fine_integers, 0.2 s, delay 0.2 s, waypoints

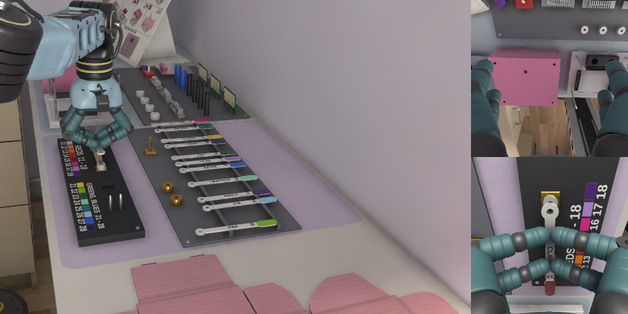R 369 -186 814, 0 0 -100, -100 1 0, 0, tips 19 -7 108, 19 9 108, -19 8 109, -19 -8 109. L 498 247 1023, 0 0 -100, 0 -100 0, 112, tips 19 66 131, 19 -66 131, -19 -66 131, -19 66 131. Base. Camera 243 -1046 1216, 38 82 -43, 92 -38 8
36865,-18580,81388,-22128,22269,-60,0,1857,-734,10842,1857,851,10847,-1857,824,10875,-1857,-756,10860,49810,24659,102311,31410,8,-39,11170,1855,6611,13104,1857,-6608,13104,-1857,-6608,13104,-1857,6614,13101,0,0,0

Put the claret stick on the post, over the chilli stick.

36860,-18598,80441,-22063,22410,-2,0,1857,-462,10668,1857,459,10596,-1857,410,10614,-1857,-363,10594,49817,24628,102313,31412,7,-23,11170,1855,6611,13104,1857,-6608,13104,-1857,-6608,13104,-1857,6614,13101,7,-47,-3
